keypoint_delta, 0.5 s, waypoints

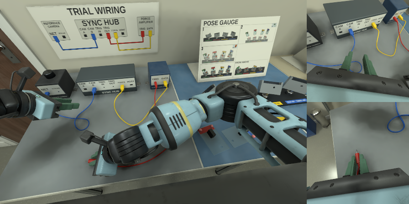R -201 445 111, -70 71 -1, -3 -2 100, 12. L -302 349 280, 32 73 60, 89 0 -46, 32. Base. Head -8 50. Camera 461, 0 77 64, 100 0 0

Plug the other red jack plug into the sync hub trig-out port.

R491430505515513553527514529 L500500500
